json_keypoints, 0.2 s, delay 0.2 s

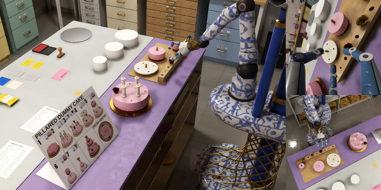R 552 -109 148, 80 -13 -59, -58 10 -81, 58, tips 0 -37 147, 32 18 146, -32 18 147. Base. Camera -163 1659 1245, 37 -71 -60, -88 -47 0
{"arm": {"points": [456.3, -93.6, 219.5, 574.4, -113.0, 179.7, 529.1, -105.4, 117.2], "thumb": [0.0, -37.1, 146.5], "index": [31.9, 18.3, 146.4], "middle": [-31.7, 18.1, 146.9]}, "base": [0.0, 0.0, 0.000]}

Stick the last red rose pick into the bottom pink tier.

{"arm": {"points": [446.9, -125.9, 196.4, 565.1, -144.3, 156.5, 519.8, -137.1, 94.1], "thumb": [0.0, -37.2, 146.5], "index": [32.5, 18.3, 146.4], "middle": [-31.7, 17.6, 146.8]}, "base": [0.0, 0.1, 0.000]}
